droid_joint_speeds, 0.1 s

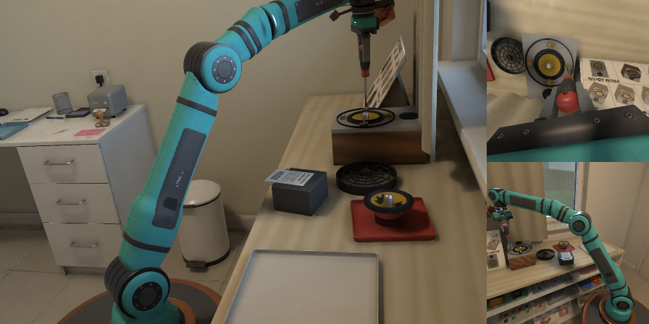R joints -51 28 52 0 99 29, 599 667 299, 0 0 -100, -37 93 0, 31. Camera 740 -870 641, -33 86 -39, 94 30 -13

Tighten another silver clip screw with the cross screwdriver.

[0.00, 0.02, -0.03, 0.00, 0.03, 1.94, 0.80]
